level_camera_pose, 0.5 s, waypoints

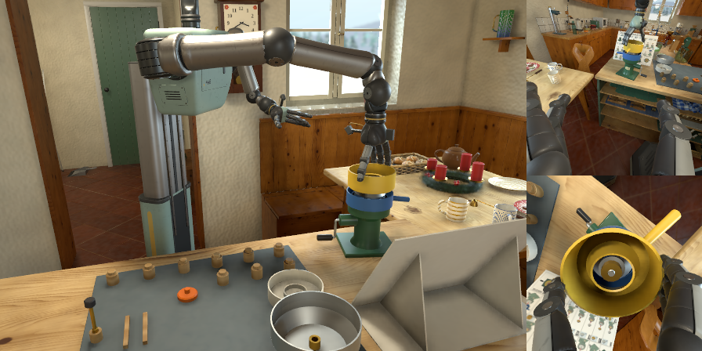R 324 352 1093, 1 100 -1, 62 0 79, 126, tips 0 -82 142, 23 69 147, 0 74 146, -23 70 147. L 127 315 1676, 49 27 -83, -86 -1 -51, 126, tips 0 74 145, 23 -103 129, 0 -73 147, -23 -102 129. Base. Camera 607, -1 31 95, 100 2 0
R581588523501600499562500579126t500500500i500500500m500500500r500500500 L532579669549527417414499449126t500500500i500500500m500500500r500500500 B500500500

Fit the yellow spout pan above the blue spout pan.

R581588523501600499562501579124t500523508i500486503m500487504r500484504 Li500501501
